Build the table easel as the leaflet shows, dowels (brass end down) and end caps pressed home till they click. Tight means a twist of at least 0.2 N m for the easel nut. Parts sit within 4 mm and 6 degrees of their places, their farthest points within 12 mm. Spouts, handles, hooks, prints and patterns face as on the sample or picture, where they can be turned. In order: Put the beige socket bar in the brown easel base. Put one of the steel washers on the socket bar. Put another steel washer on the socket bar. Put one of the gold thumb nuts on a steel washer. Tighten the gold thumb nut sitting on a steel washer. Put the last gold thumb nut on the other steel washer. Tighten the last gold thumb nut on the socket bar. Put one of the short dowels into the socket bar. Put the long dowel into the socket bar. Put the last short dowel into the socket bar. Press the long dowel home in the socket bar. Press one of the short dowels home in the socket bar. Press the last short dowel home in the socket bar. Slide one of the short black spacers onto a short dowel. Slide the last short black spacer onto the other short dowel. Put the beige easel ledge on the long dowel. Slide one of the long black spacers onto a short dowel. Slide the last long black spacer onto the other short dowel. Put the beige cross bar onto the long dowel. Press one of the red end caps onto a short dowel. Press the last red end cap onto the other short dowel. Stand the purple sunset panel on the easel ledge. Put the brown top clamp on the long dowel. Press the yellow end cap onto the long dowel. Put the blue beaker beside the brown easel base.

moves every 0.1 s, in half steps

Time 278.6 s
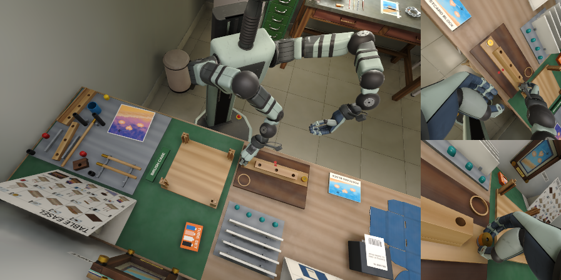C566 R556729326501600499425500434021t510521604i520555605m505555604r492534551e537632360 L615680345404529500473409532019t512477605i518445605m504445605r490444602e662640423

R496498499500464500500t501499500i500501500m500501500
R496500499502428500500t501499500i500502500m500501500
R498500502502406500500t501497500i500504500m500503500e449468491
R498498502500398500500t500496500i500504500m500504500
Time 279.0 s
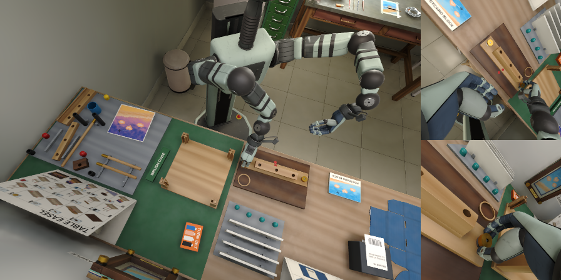C566 R556729326500600500461500408025t510519604i520557605m505556604r492534551e531627360 L615680345404529500473409532019t512477605i518445605m503445605r490444602e662640423

R498500500500396500500i500504500m500504500
R498500500500396500500t501499500i500503500m500504501r500500502
R498500502500398500500t502504500i500499500m500500501r500500504e401482485
R500500502500402498500t502506500i500496500m500497501e427478501
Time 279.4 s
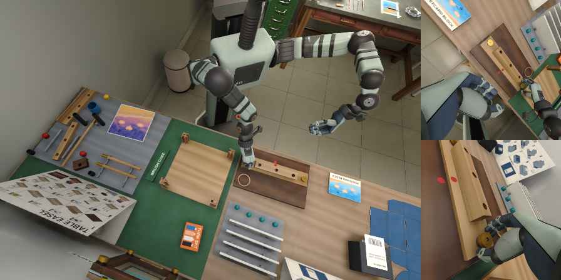C566 R556730326500600500533500406031t511517604i520561605m505561605r492534553e512622356 L615680345404529500473409532019t512477605i518445605m503445605r490444602e662640423

R502498500500404498500m500496500e448484505
R502496500498418498500t501505500i500496500m500495500e456498494
R500496498498436500500t500499500i500496500m500495500
R498498498500478500500i500496500
